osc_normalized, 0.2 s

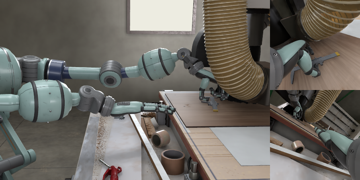R 655 280 83, 38 38 -84, 64 55 54, 30, tips 55 104 74, 27 144 97, 4 154 102, -18 145 97. L 723 605 121, 25 -21 -95, -82 -56 -9, 24, tips 16 -19 107, 16 -74 108, 6 -43 74, -10 -41 66. Camera 1225 -433 439, -64 73 -24, 75 66 1

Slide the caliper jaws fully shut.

[-0.003, -0.002, 0.000, 0.000, 0.000, 0.000, 0.38, 0.000, 0.000, 0.000, 0.000, 0.000, 0.000, 0.000, 0.000, 0.000, 0.000, 0.000, 0.000, 0.000, 0.000, 0.000, 0.000, 0.000, 0.000, 0.49, 0.000, 0.000, 0.000, 0.000, 0.000, 0.000, 0.000, 0.000, 0.000, 0.000, 0.000, 0.000]
